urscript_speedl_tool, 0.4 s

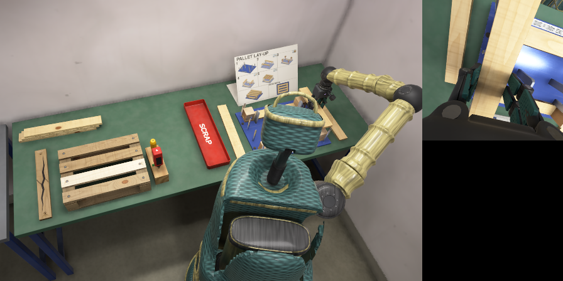R 696 1413 1299, 1 100 -1, -95 0 -33, 54. Base. Camera 1568, 6 81 58, 100 -7 0

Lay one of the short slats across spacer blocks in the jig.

speedl(in_tool([0.001, 0.000, 0.017, 0.00, 0.00, 0.00]), a=5)
rq_move(158)
set_base([0.000, 0.000, 0.000])
